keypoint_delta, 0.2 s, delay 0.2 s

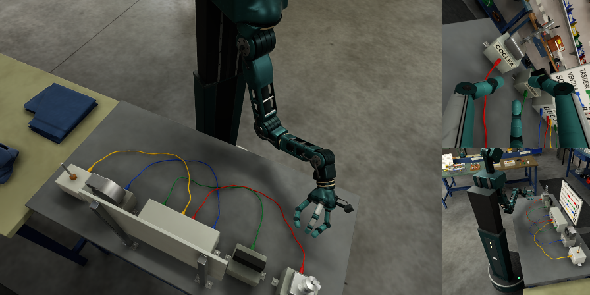R 334 900 274, -48 39 -79, -85 -42 31, 50, tips 0 -34 152, 29 17 152, -29 17 152. Base. Camera 1032, 4 83 55, 100 -5 0

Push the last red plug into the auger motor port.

R498494509498500501498500502t500500500i500500500m500500500 B500500500
